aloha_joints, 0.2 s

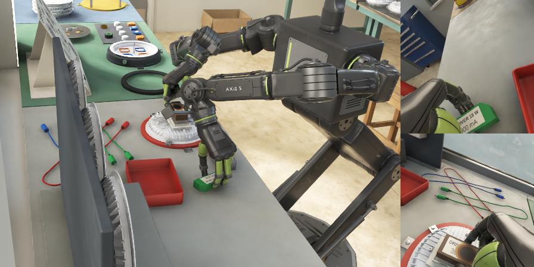R joints 59 43 -48 129 46 -98 85, 458 -132 876, 9 32 -94, 96 -26 0, 18, tips 15 24 125, 15 70 125, 7 44 64, -10 41 57, -21 40 52. L joints 105 13 -116 73 93 -105 150, 533 157 825, 0 -1 -100, 9 -100 1, 31, tips 15 -23 124, 23 -69 125, 6 -69 125, -10 -41 58, -21 -41 52. Torso joints 272. Base. Camera 1220 1029 1556, -52 -71 -48, -83 55 8
[1.825, 0.222, -2.027, 1.280, 1.617, -1.832, 2.617, 0.32, 0.015, -0.023, 0.124, 0.023, -0.069, 0.125, 0.006, -0.069, 0.125, -0.010, -0.041, 0.058, -0.021, -0.041, 0.052, 1.033, 0.754, -0.841, 2.259, 0.797, -1.715, 1.492, 0.18, 0.015, 0.024, 0.125, 0.015, 0.070, 0.125, 0.007, 0.044, 0.064, -0.010, 0.041, 0.057, -0.021, 0.040, 0.052, 0.272, 0.000, 0.000, 0.000]

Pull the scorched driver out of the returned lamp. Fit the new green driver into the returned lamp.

[1.864, 0.227, -2.003, 1.277, 1.633, -1.873, 2.595, 0.17, 0.016, -0.039, 0.121, 0.023, -0.060, 0.123, 0.006, -0.062, 0.123, -0.010, -0.041, 0.057, -0.021, -0.041, 0.052, 1.112, 0.724, -0.804, 2.184, 0.865, -1.743, 1.437, 0.04, 0.016, 0.033, 0.123, 0.016, 0.061, 0.123, 0.007, 0.045, 0.063, -0.011, 0.042, 0.056, -0.021, 0.041, 0.052, 0.272, 0.000, 0.000, 0.000]
